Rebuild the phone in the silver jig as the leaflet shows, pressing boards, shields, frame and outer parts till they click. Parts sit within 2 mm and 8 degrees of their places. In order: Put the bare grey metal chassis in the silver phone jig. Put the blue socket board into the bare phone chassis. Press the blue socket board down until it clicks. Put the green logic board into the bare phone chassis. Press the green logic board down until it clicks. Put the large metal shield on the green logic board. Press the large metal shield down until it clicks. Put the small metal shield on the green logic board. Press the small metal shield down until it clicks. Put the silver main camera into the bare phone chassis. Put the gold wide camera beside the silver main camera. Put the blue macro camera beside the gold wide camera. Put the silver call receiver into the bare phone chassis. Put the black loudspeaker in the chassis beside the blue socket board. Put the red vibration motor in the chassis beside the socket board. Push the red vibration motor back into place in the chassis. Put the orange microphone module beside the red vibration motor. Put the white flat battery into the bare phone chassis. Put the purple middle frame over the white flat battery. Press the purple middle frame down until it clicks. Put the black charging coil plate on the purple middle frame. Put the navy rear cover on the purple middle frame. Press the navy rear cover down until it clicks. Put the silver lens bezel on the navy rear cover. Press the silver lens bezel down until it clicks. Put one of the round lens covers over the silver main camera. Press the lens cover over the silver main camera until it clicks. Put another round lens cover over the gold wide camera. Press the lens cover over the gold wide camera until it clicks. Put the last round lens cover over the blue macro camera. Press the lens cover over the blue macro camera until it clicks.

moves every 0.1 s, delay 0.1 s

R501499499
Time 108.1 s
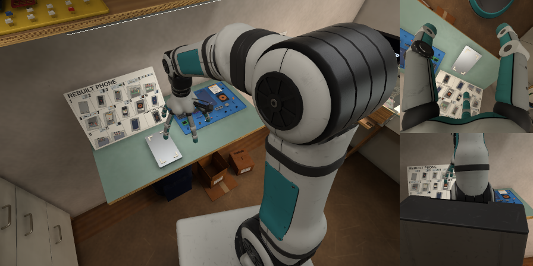C553 R483641371500600500402500483158t500410647i585472647m553573647r447573647l415472647e527533291

Ri502499499l498499499
Ri510497495l490497495
R502499499i519494489l481494489
Ri518494489l482494489
Ri516495489l484495489
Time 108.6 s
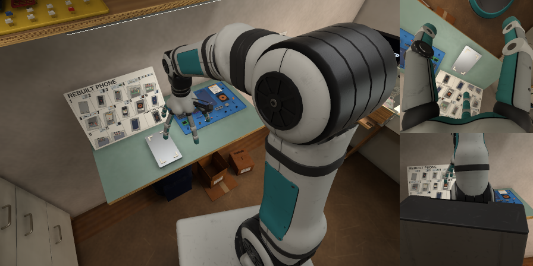C553 R483641371500600500402500483158t500410647i601467638m553573647r447573647l399467638e527533291

Ri512496491l488496491
hold
hold
hold
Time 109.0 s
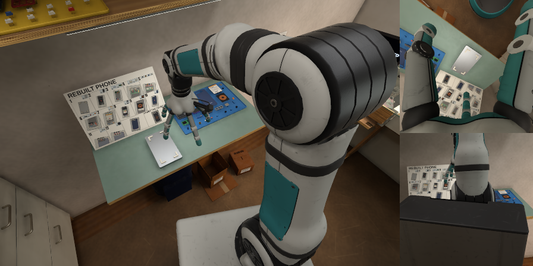C553 R483641371500600500402500483158t500410647i613463629m553573647r447573647l387463629e527533291

R501502499
R501509499e500509500
R502516499e500518500
R502519499e501522499
R501516499e501519499
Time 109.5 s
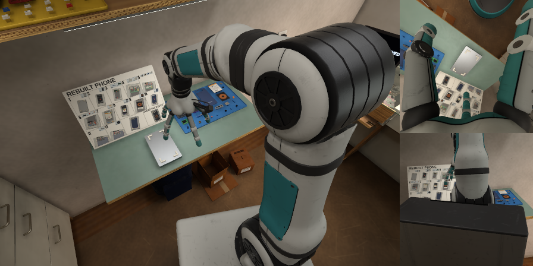C553 R483641371500600500402500483158t500410647i613463629m553573647r447573647l387463629e527534291

R501509499e500512499
hold
hold
hold
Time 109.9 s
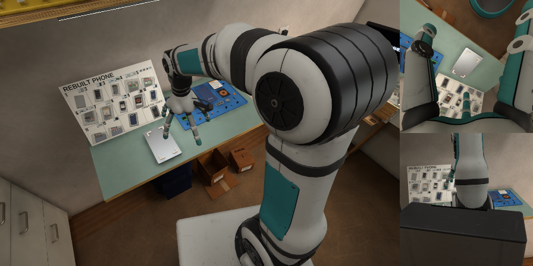C553 R483640371500600500402500483158t500410647i613463629m553573647r447573647l387463629e527533291

hold
R503500499
R509503502499503500500
R518506506499507499500
R529510511498512499500
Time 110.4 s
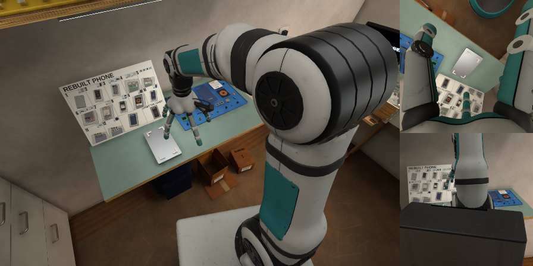C553 R486641372500600499401500486158t500410647i613463629m553573647r447573647l387463629e528533293

R539513514496516498500
R544515516496518498500
R545516517496518497500
R545516517496518497500
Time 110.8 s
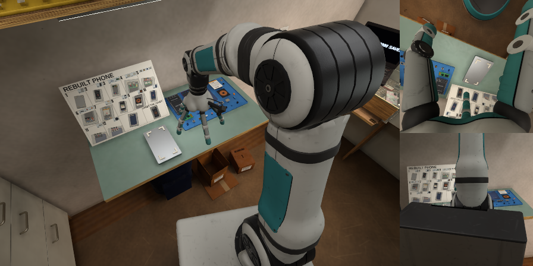C553 R502648379502600493400503509158t500410647i613463629m553573647r447573647l387463629e529535300

R545516516496519497500
R545516516496519497500
R545516517496518497500
R545516516496518497500
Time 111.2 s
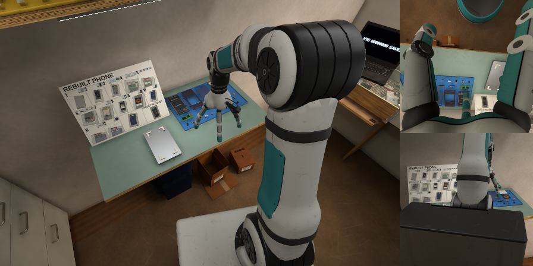C553 R520655386503599486407508536158t500410647i613463629m553573647r447573647l387463629e533540311

R545516516497518497500
R545516517497518497500
R545516517496518497500
R545516516496518497500
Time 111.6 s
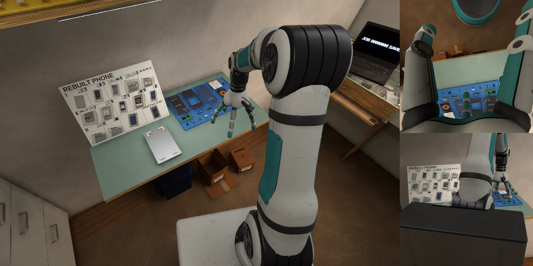C553 R539662393502598479421514559158t500410647i613463629m553573647r447573647l387463629e539547322

R545516516496519497500
R544516516497518498500
R541515515497517498500
R531511511497513498500
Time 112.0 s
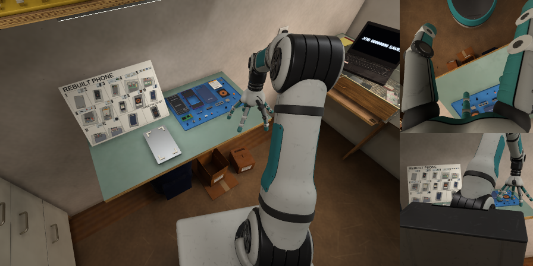C553 R558669400498596473440521577158t500410647i613463629m553573647r447573647l387463629e548556332

R520507507498509498500
R511503503
R505501501500502499500
hold
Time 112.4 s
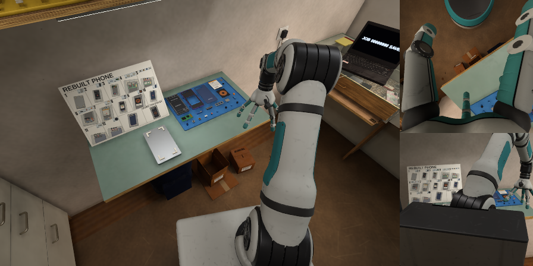C553 R566672403497595470449524583158t500410647i613463629m553573647r447573647l387463629e551560335

hold
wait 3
R500498498
hold
hold
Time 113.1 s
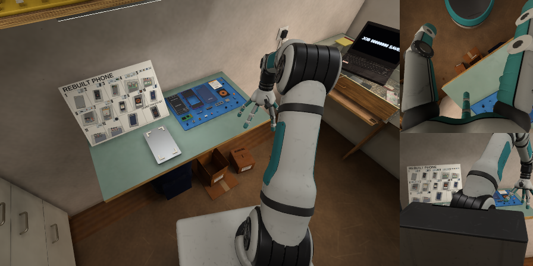C553 R566672403497595470450524583158t500410647i613463629m553573647r447573647l387463629e551560335

hold
B501498502
B504492507
B508484515
B513475524
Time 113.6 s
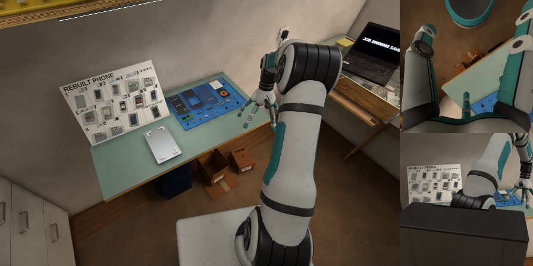C553 R566672404497596471450524583158t500410647i613463629m553573647r447573647l387463629e552560337

B517467532
B522459539
B525453545
B528448550
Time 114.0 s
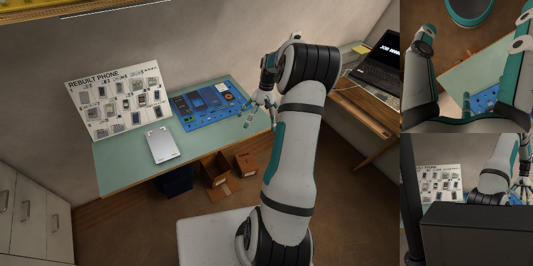C553 R566672404497596471450524583158t500410647i613463629m553573647r447573647l387463629e553560338

B531445554
B533442557
B534439559
B534438560
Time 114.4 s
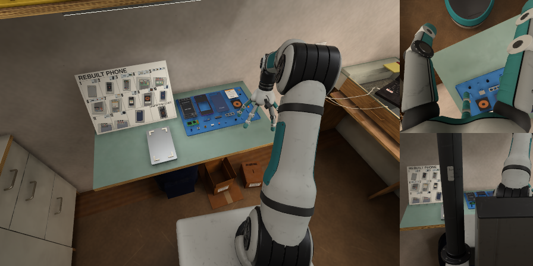C553 R566672404497595470450524583158t500410647i613463629m553573647r447573647l387463629e552560338

B533440559
B532442557
B531445554
B528449550
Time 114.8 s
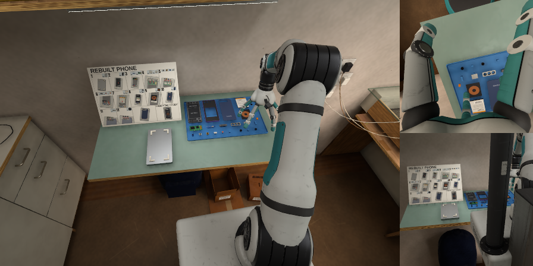C553 R566672403497595470450524583158t500410647i613463629m553573647r447573647l387463629e552560338

B525454544
B521460538
B517467532
B513475524
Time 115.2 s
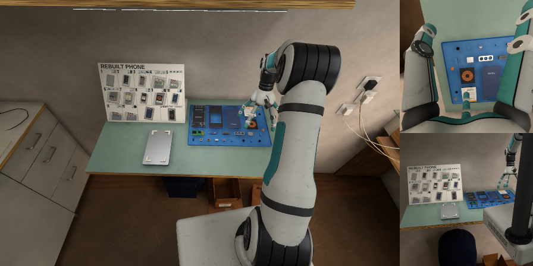C553 R565672403497595470450524583158t500410647i613463629m553573647r447573647l387463629e551560336

B508484516
B504493507
hold
hold
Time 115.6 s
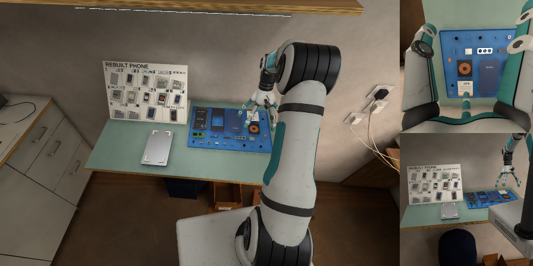C553 R565672403497595470450524583158t500410647i613463629m553573647r447573647l387463629e550560335

hold
hold
hold
hold
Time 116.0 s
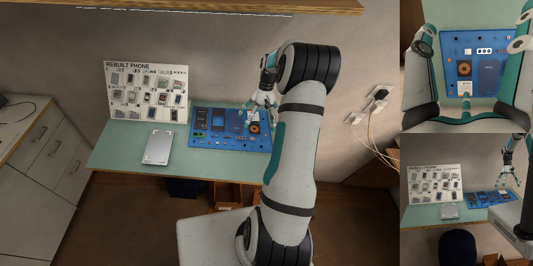C553 R566672403497595470450524583158t500410647i613463629m553573647r447573647l387463629e551560335

hold
hold
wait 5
R491499500
R479499501
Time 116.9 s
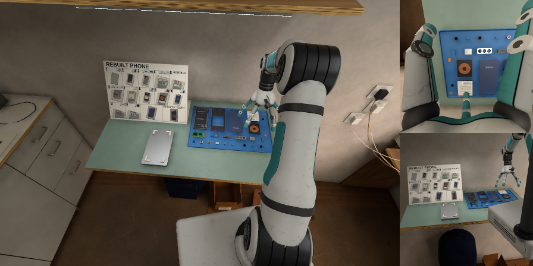C553 R564672403497595470450524583158t500410647i613463629m553573647r447573647l387463629e550560336

R464499503
R454499505500499500500
R448499505
R447500505
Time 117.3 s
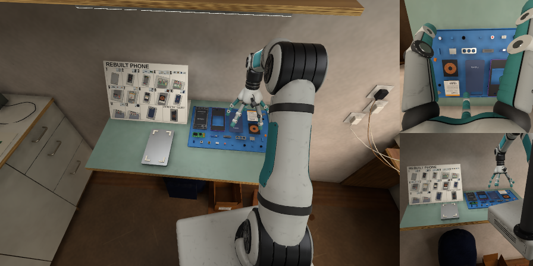C553 R546672406498595470450525583158t500410647i613463629m553573647r447573647l387463629e543560336

R447500505
R447500505
R448499505501499501500
R451499505
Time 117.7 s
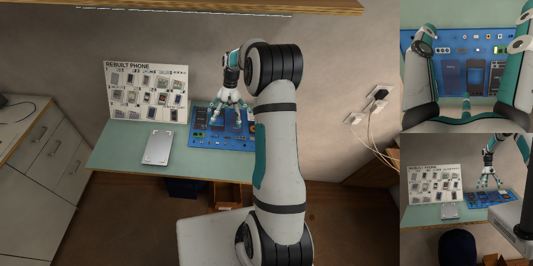C553 R523672408498596471449524583158t500410647i613463629m553573647r447573647l387463629e533562338

R463499504
R476499502500500501500
R488499500
R496499499
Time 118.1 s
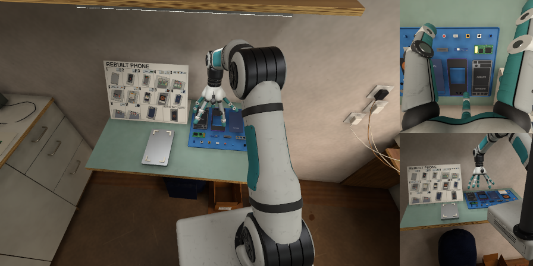C553 R511672410498596471449524582158t500410647i613463629m553573647r447573647l387463629e528564339

hold
hold
R501500499
hold
hold
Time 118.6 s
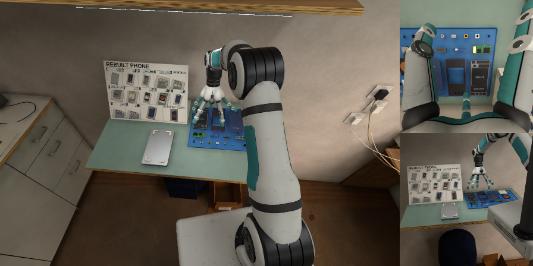C553 R511672410497596471449524582158t500410647i613463629m553573647r447573647l387463629e527564339

R502500499
hold
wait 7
R501498500
hold
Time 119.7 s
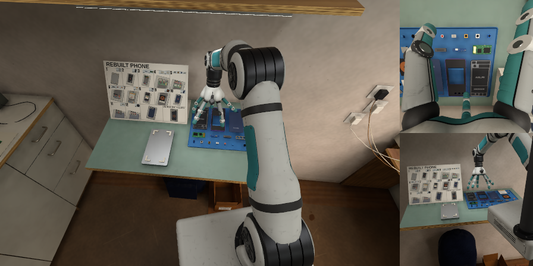C553 R511673410497596471449524582158t500410647i613463629m553573647r447573647l387463629e527564339

R501498499
hold
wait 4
R501500499501497500500t500504500m498497500r502497500
R501500500502494501500t500507500m496494500r504494500
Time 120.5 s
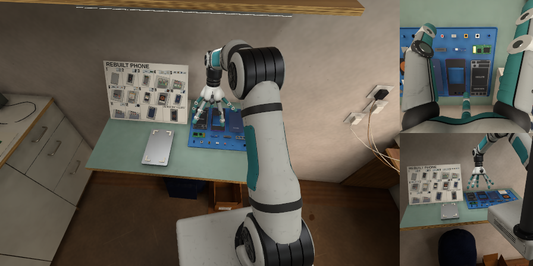C553 R511672410497596471448524582158t500410647i613463629m553573647r447573647l387463629e527564339

R500501500503489502500t500510500m494492500r506492500
R499501501504485502500t500510500m494492500r506492500
R498501501505484502500t500509500m494492500r506492500
R499501502506483502500t500507500m494492500r506492500
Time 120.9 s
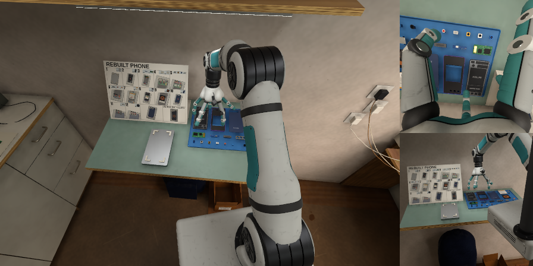C553 R510673411500597475434518573139t500422647i613463629m546563647r454563647l387463629e526563338

R500502501506483502500t500505500m494491500r506491500
R500502501506483502500t500505500m494491500r506491500
R499502501505483502500t500506500m494491500r506491500
R499501502505483502500t500507500m493491500r507491500
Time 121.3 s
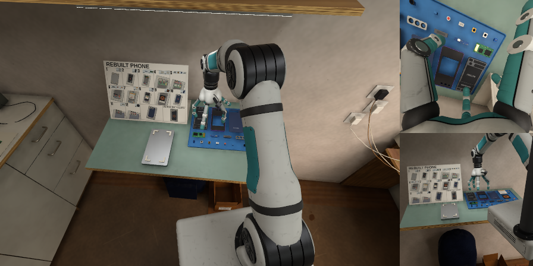C553 R510674412502599484417511555118t500430647i613463629m539553647r461553647l387463629e526560335

R499502501505483502500t500508500m493491500r507491500
R500502501506483502500t500508500m493491500r507491500
R500502501506483502500t500508500m494491500r506491500
R499501502506483503500t500508500m497496500r503496500
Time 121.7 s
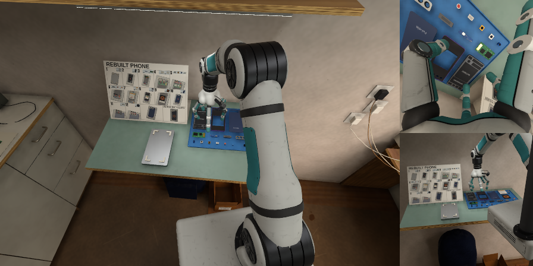C553 R509676413502600492405505532094t500440647i613463629m531542647r469542647l387463629e526558333

R499502503505484503500t500508500m497496500r503496500
R498506505504485502500t500509500
R491516516503491501500t500505500
R484526527t500506500
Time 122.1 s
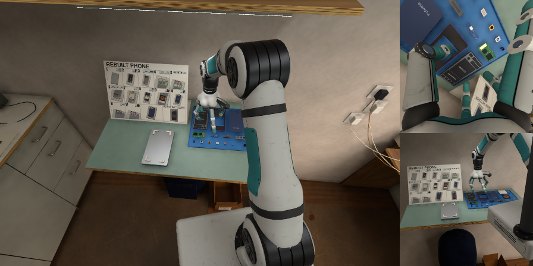C553 R508678416500600499400500510079t500450647i613463629m527538647r473538647l387463629e525560335

R482531532t500503499m498497499r502497499
R484529529m500500499r500500499
R488521521t500501500
R492513513
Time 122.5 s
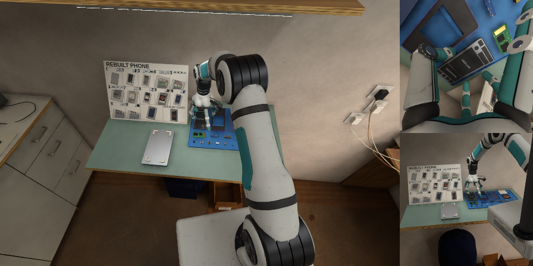C553 R500691428500600499400500509074t500454646i613463629m526536646r474536646l387463629e521575345

R496506507
R499503503
hold
hold
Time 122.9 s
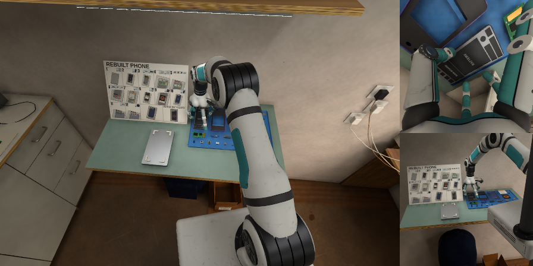C553 R498694431500600500400500509076t500454647i613463629m527537646r473537646l387463629e520579346

hold
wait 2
R501499499500499500500
hold
hold
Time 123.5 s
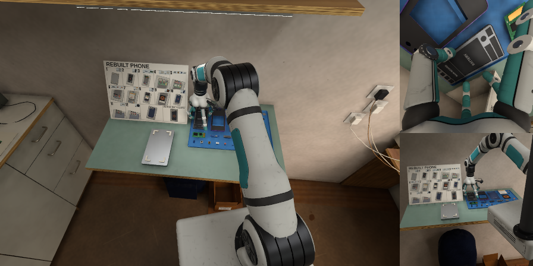C553 R498694431500600500400500509076t500454647i613463629m527537646r473537646l387463629e520578346

R501503499
R502507498
R502508498
R501506499
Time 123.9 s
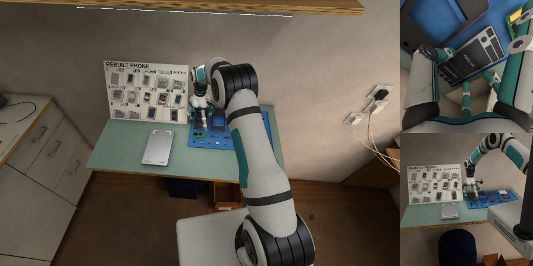C553 R498696431500600500400500509076t500454647i613463629m527537646r473537646l387463629e520580347

hold
R501500499
hold
hold
Rt500502500m499499501r501499501
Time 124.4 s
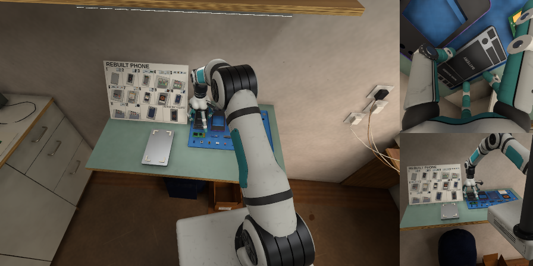C553 R498697431500600500400500509075t500454647i613463629m527537646r473537646l387463629e519580347

Rt500505500m497497501r503497501
Rm497496500r503496500
Rt500502499m499499499r501499499
Rt500504498i498501501m498497498r502497498l502501501
Rt500507498i495502504m497495498r503495498l505502504
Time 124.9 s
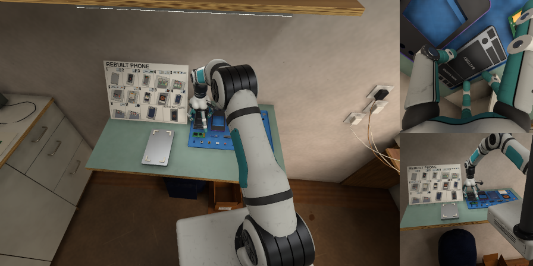C553 R498697431500600500400500509070t500458646i612463630m525536646r475536646l388463630e519580347

Ri494502505m497495499r503495499l506502505
Rt500506499i494502505m497495499r503495499l506502505
Ri494502505l506502505
Ri494502505l506502505
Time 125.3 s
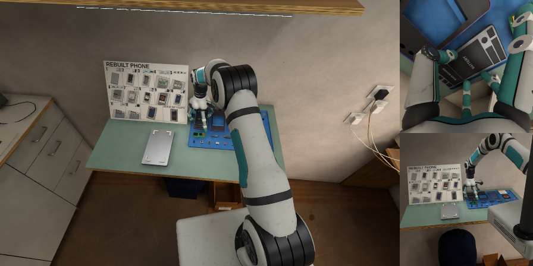C553 R498697431500600500400500509067t500459646i605466635m523535646r477535646l395466635e519580347

Rt500506498i494502504l506502504
R501499499i494502504l506502504
R501495499i493502504l507502504
R501491499i493502504l507502504
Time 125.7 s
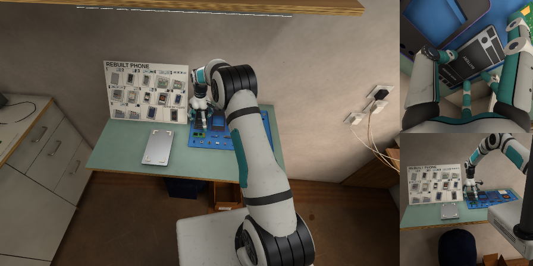C553 R498697431500600500400500509066t500459646i598468640m523534646r477534646l402468640e519580347

R501492499i493502504l507502504
Ri494502503l506502503
hold
hold
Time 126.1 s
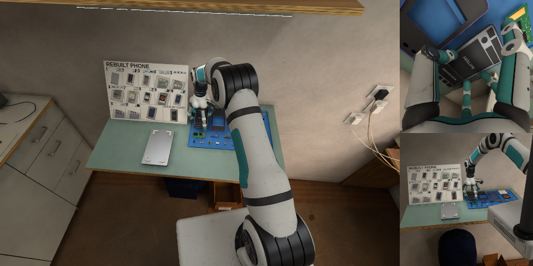C553 R498695431500600500400500509066t500459646i591470644m523534646r477534646l409470644e520579347

R502492493
R503486484
R504483470
R504485458
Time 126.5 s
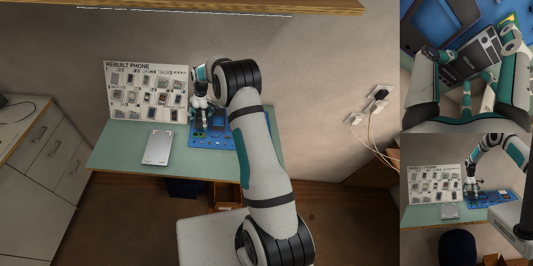C553 R499691424500600500400500509066t500459646i590471645m523534646r477534646l410471645e520571342

R501487451
R495491450
R482495455
R469498463499500499500
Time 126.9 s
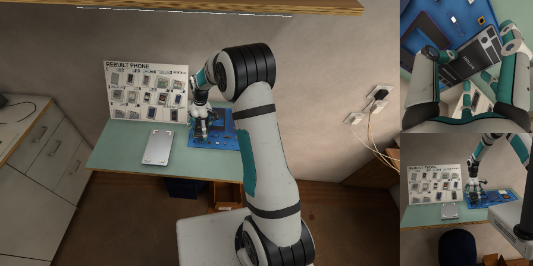C553 R496687405500600500400500509066t500459646i590471645m523534646r477534646l410471645e519557331

R459500472
R455501478
R453501482
R452501483
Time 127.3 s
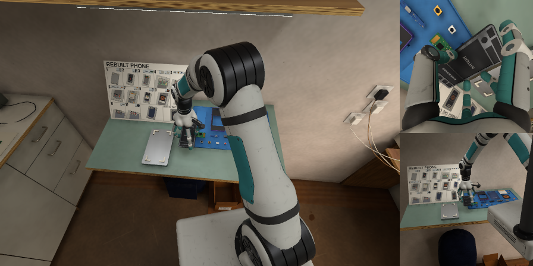C553 R477688395501600500400501509066t500459646i590471645m523534646r477534646l410471645e510557327

R452502483500500500500
R453503483
R455504484
R459506486
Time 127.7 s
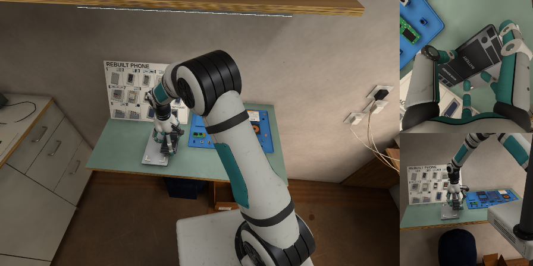C553 R456690388502600500400502509066t500459646i590471645m523534646r477534646l410471645e500560325

R471508489
R483509493500501500500
R492506497
R497502498500500501500
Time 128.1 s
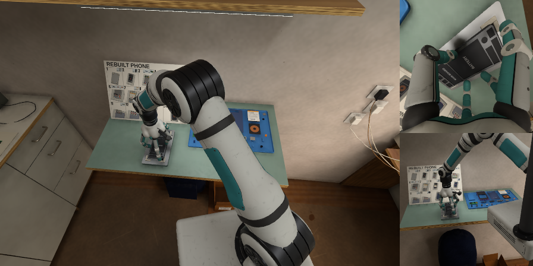C553 R447694385503600500400503510066t500459646i590471645m523534646r477534646l410471645e495564325

R499499499
hold
R501499499
hold
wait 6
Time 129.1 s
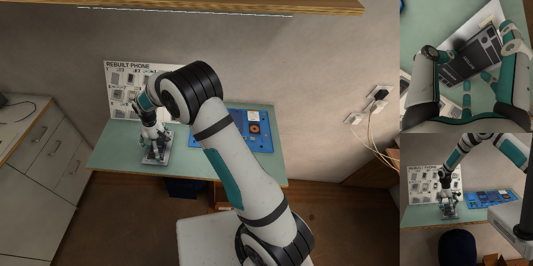C553 R446694385502600500400502509066t500459646i590471645m523534646r477534646l410471645e495565325

hold
R502501499
R502504499
R502505499500500499500
R501504499
hold
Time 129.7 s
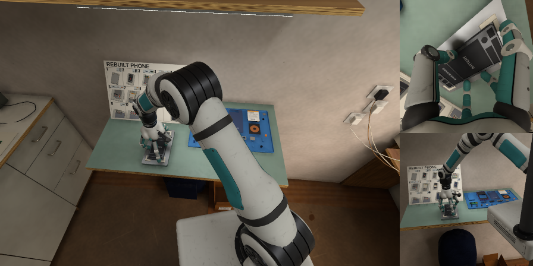C553 R447696385502600500400502509066t500459646i590471645m523534646r477534646l410471645e494566325

hold
hold
Rt500505498i501500499m499496499r501496499l499500499
Rt500501500i510497494m501498500r499498500l490497494
Rt500497501i513496492m503501501r497501501l487496492
